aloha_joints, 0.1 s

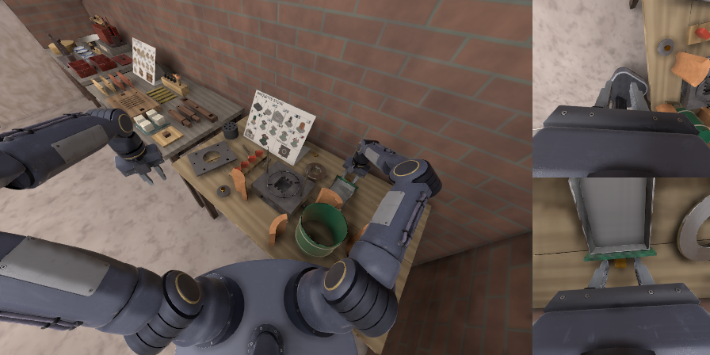R joints 38 67 23 49 -44 63 -146, 578 -480 832, 0 0 -100, 70 71 0, 46. L joints 34 14 28 96 -28 71 29, 426 345 1106, 0 0 -100, 46 -89 0, 32. Torso joints 587. Base. Camera 45 -5 1592, 60 -4 -80, -6 -100 0
[0.591, 0.252, 0.486, 1.670, -0.488, 1.243, 0.515, 0.29, 0.665, 1.162, 0.395, 0.848, -0.761, 1.092, -2.555, 0.42, 0.587, 0.000, 0.000, 0.000]

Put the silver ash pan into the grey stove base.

[0.591, 0.252, 0.486, 1.670, -0.488, 1.242, 0.514, 0.29, 0.670, 1.209, 0.386, 0.825, -0.767, 1.066, -2.568, 0.42, 0.587, 0.000, 0.000, 0.000]
